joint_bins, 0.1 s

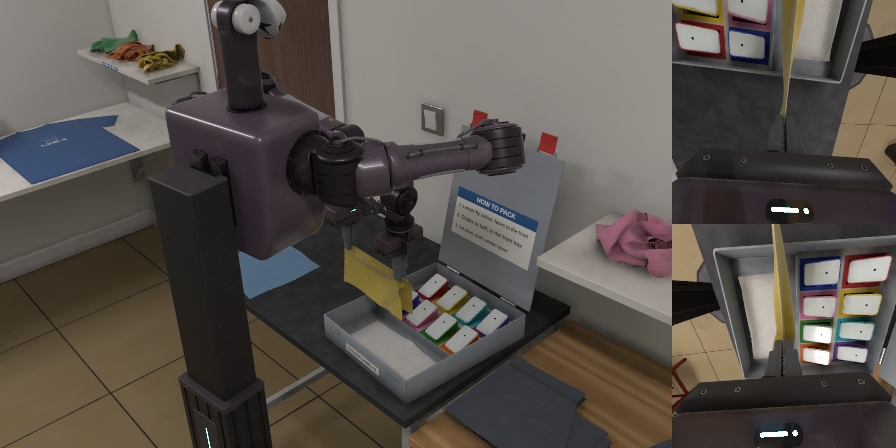R joints 93 39 -118 123 -66 -11 91, 345 -137 209, 0 1 -100, 98 -18 0, 2. L joints 88 24 -108 108 -72 -8 73, 383 59 209, 0 0 -100, -98 18 0, 2. Torso joints 900. Base. Camera -778 -1049 1137, 62 62 -48, 68 -73 -6

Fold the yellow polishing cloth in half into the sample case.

131 139 125 130 128 128 119 6 132 116 125 121 131 133 133 7 128 128 128 128
